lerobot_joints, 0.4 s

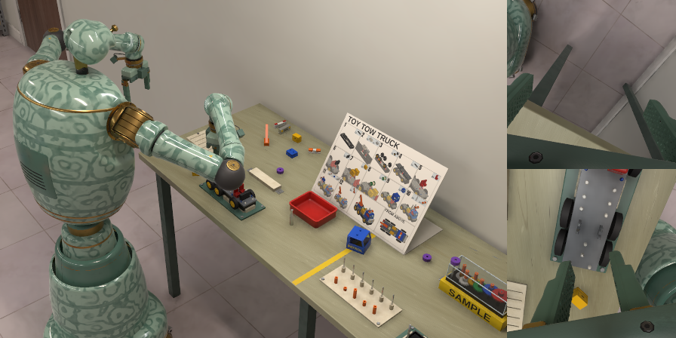R joints 48 65 -37 132 128 -134 -3, 374 -304 138, 0 0 -100, -95 -31 0, 36. L joints 98 52 -90 109 123 -108 13, 479 243 151, 0 0 -100, 98 19 0, 110. Torso joints 277. Base. Camera -928 -1592 1410, 61 54 -58, 66 -75 0
{"right_j1.pos": 48.3, "right_j2.pos": 65.2, "right_j3.pos": -36.8, "right_j4.pos": 131.9, "right_j5.pos": 127.7, "right_j6.pos": -134.2, "right_j7.pos": -2.6, "right_grip.pos": 33, "left_j1.pos": 97.6, "left_j2.pos": 51.7, "left_j3.pos": -89.7, "left_j4.pos": 108.8, "left_j5.pos": 122.7, "left_j6.pos": -108.3, "left_j7.pos": 12.8, "left_grip.pos": 100, "t1.pos": 276.6, "forward.pos": 0.0, "left.pos": 0.0, "turn_left.pos": 0.0}

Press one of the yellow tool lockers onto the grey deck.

{"right_j1.pos": 54.4, "right_j2.pos": 47.1, "right_j3.pos": -51.3, "right_j4.pos": 129.2, "right_j5.pos": 122.5, "right_j6.pos": -141.4, "right_j7.pos": -2.2, "right_grip.pos": 33, "left_j1.pos": 97.5, "left_j2.pos": 51.8, "left_j3.pos": -89.7, "left_j4.pos": 108.8, "left_j5.pos": 122.7, "left_j6.pos": -108.2, "left_j7.pos": 12.7, "left_grip.pos": 100, "t1.pos": 276.7, "forward.pos": -0.1, "left.pos": 0.2, "turn_left.pos": 0.0}
